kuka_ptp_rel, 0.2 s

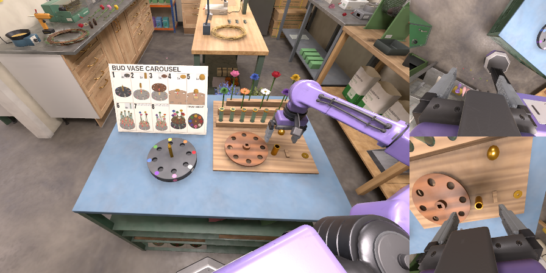R joints 106 93 71 109 -58 -105 75, 415 -468 108, 1 1 -100, -43 -90 -1, 94. L joints 161 -17 -59 91 63 -115 -18, 374 453 443, 0 0 -100, 0 -100 0, 94. Torso joints 823. Base. Head -23 50. Camera 122 -30 635, 60 -25 -76, -38 -92 0

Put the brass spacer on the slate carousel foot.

R: PTP_REL {A1 -0.83, A2 -0.43, A3 -1.06, A4 -0.42, A5 -1.23, A6 1.60, A7 -0.70}
R: GRIP(54.0)
